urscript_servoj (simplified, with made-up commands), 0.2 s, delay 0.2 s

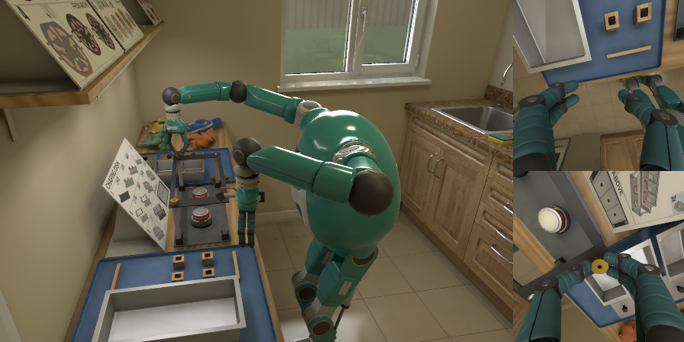R joints 103 61 -80 69 -78 93 -124, 573 -293 189, 0 0 -100, 90 -44 0, 17, tips 0 -18 145, 12 15 145, -12 18 146. L joints 86 98 -60 122 -72 93 -58, 360 342 199, 0 1 -100, -25 -97 -1, 57, tips 0 38 145, 12 -37 147, -12 -37 147. Torso joints 473. Base. Camera 456 1148 775, -13 -89 -43, -99 15 -1
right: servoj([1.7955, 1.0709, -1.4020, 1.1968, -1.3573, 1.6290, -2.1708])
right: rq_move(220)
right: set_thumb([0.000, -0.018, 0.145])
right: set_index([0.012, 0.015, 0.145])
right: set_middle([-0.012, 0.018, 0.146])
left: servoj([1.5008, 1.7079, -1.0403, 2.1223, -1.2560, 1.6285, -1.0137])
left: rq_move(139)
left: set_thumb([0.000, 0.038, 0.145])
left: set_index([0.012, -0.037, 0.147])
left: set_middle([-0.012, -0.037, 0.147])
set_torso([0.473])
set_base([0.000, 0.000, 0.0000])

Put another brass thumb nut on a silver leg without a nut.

right: servoj([1.8016, 1.0692, -1.4146, 1.1880, -1.3410, 1.6177, -1.6349])
right: rq_move(250)
right: set_thumb([0.000, -0.012, 0.144])
right: set_index([0.012, 0.013, 0.145])
right: set_middle([-0.012, 0.010, 0.144])
left: set_index([0.012, -0.038, 0.147])
set_base([0.000, 0.000, 0.0002])
